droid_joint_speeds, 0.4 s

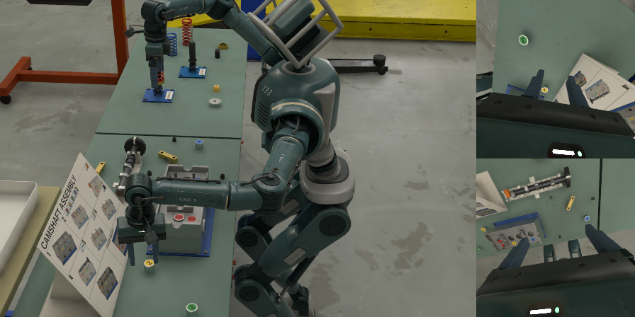R joints 128 14 -104 73 -54 98 -123, 466 -45 372, 0 0 -100, 0 -100 0, 110. L joints 103 80 -95 72 90 -98 94, 411 594 188, 0 0 -100, 98 22 0, 45. Torso joints 325. Base. Camera 154 1717 1229, 2 -84 -55, -100 -4 2

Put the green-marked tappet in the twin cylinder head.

[0.00, 0.00, 0.00, 0.00, 0.00, 0.00, 0.00, 0.00, -0.20, 0.50, -0.02, 0.57, -0.01, 0.22, -1.23, 0.58, 0.000, 0.000, 0.000, 0.000]
